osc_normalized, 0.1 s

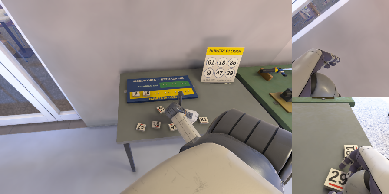R 295 -563 21, 29 -46 -84, -84 -53 0, 34, tips 15 13 124, 15 80 125, 6 43 74, -10 40 66, -22 39 60. L 528 47 594, 21 -97 11, -98 -21 -4, 96, tips 15 12 123, 21 -106 124, 4 -106 125, -13 -107 122, -28 -104 102. Base. Head -40 48. Camera 111 -51 712, 52 -43 -74, -64 -77 0

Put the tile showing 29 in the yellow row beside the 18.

[0.000, 0.000, 0.000, 0.000, 0.000, 0.000, 0.29, 0.000, 0.000, 0.000, 0.000, 0.000, 0.000, 0.000, 0.000, 0.000, 0.000, 0.000, 0.000, 0.000, 0.000, 0.000, 0.000, 0.000, 0.000, 0.000, 0.000, 0.000, -1.00, 0.000, 0.000, 0.000, 0.000, 0.000, 0.000, 0.000, 0.000, 0.000, 0.000, 0.000, 0.000, 0.000, 0.000, 0.000, 0.000, 0.000, 0.000, 0.000, 0.000]
